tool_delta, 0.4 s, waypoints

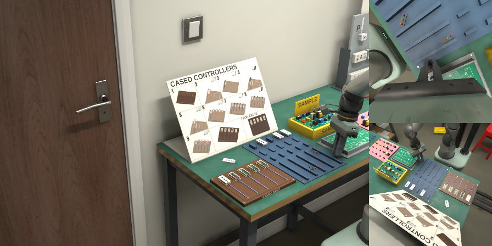R 522 836 1411, -17 98 -13, -17 10 98, 11. Camera 857, -1 45 89, 100 2 0

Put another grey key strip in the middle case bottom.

R499500506500500500500
